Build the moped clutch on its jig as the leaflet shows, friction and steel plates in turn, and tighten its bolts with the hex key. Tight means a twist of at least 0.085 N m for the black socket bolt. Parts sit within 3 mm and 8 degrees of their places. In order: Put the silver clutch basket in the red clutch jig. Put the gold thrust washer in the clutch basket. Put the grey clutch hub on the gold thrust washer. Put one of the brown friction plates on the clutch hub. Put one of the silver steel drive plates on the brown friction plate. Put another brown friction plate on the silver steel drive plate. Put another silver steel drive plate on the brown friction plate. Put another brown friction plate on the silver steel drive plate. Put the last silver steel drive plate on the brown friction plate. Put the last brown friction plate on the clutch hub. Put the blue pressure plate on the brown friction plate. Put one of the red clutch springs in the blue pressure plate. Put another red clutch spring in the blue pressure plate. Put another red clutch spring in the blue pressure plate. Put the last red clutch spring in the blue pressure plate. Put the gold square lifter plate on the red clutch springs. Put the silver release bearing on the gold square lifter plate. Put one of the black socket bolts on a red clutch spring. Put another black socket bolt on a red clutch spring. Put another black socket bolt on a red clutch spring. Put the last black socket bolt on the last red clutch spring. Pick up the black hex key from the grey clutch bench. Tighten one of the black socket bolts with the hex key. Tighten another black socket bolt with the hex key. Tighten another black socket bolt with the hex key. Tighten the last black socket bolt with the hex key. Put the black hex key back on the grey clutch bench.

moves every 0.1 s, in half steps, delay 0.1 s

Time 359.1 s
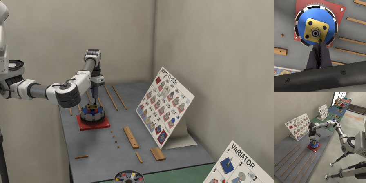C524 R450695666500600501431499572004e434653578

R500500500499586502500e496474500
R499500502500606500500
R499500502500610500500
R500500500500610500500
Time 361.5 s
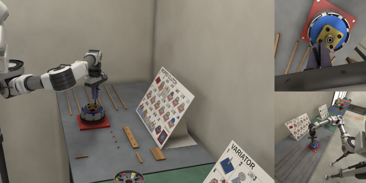C524 R450696666499600500437500422004e429634578

R498500499500602500500e498494499
R500500500500564500500e506518496
R500500500500524500500
R500500500
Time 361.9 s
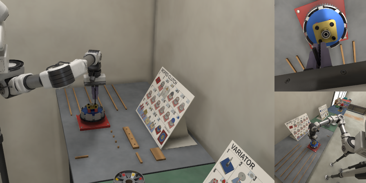C524 R450696666499600500402500479004e429632578

hold
hold
R500496500
R500490500500492500500
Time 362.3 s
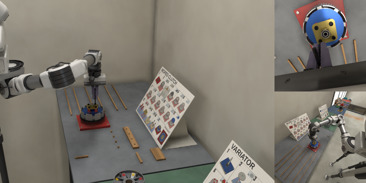C524 R450696666500600500402500481004e429632578

R500492500500452500500
R502498501500408500500
R502500501500386500500e516544499
R502500501500382500500
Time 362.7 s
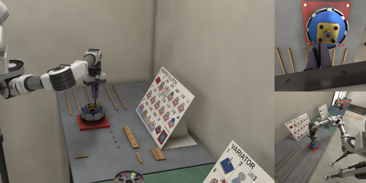C524 R450695666500600500420500440004e429635577

R499500502500382500500
R499500502500382500500
R499500502500382500500e512538503
R502502501500382500500
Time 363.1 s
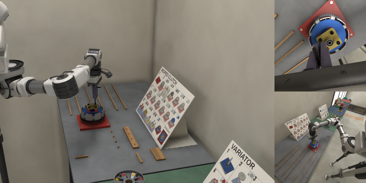C524 R450695667500600500496500400004e432643577

R499502502500380500500
R499500502500380500500
R499500502500382500500e501500503
R500500500499382502500
